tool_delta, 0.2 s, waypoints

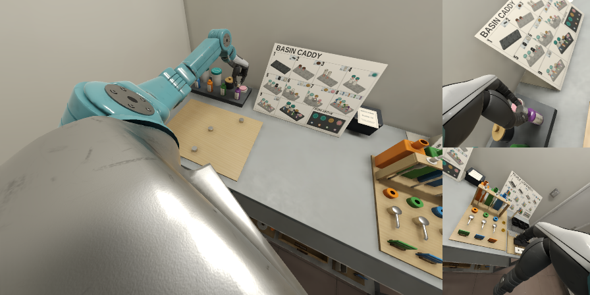R 547 276 -173, 0 100 0, 83 0 56, 96, tips 15 -12 123, 21 106 124, 4 106 125. L 88 420 681, 0 100 0, -83 0 -56, 10, tips 16 -28 125, 15 -62 126, 6 -45 62. Base. Camera 538, 0 82 57, 100 0 0

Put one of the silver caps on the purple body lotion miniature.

L500500505500500500490t501491498i501509498m500500500 B500500500
